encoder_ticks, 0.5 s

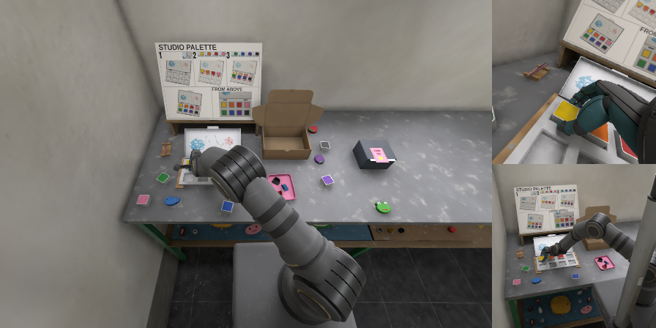R joints -46 56 -8 87 39 -14 13, 533 376 30, 12 43 -89, 99 -5 11, 38, tips 15 14 104, 17 64 106, 3 64 106. Torso joints 589. Base. Head -1 54. Camera 13 158 732, 59 -2 -81, -2 -100 0
1522,2690,1954,3038,2490,1892,2198,38,15,14,104,17,64,106,3,64,106,589,0,0,2048,2032,2662

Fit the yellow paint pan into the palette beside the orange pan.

1519,2652,1948,3055,2477,1918,2181,47,14,6,104,17,69,106,3,69,106,589,0,0,2048,2031,2662
